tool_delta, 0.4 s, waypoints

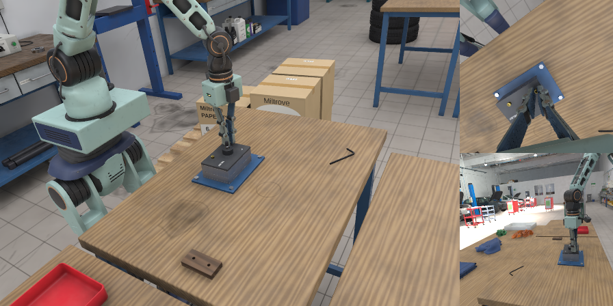R -60 513 910, -1 100 0, 75 0 66, 8. Base. Camera 1477, -6 53 85, 99 11 0

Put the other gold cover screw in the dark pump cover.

R500501500500500581492 B500500500
